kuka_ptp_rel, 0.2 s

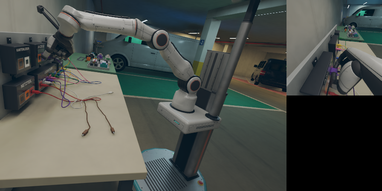R joints 7 47 48 -70 83 101, 852 -266 1045, 51 -18 -84, -35 -94 -1, 4, tips 24 49 154, 25 85 156, 9 64 89, -15 62 80, -31 59 72. Torso joints 448. Base. Camera 808 677 1210, -50 -81 -31, -86 47 18

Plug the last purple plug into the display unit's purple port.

PTP_REL {A1 0.03, A2 -0.31, A3 0.56, A4 0.04, A5 -0.26, A6 0.27}
GRIP(0.0)
SET_thumb({thumb_x -4.3, thumb_y -22.9, thumb_z 12.8})
SET_index({index_x -5.4, index_y 22.6, index_z 15.2})
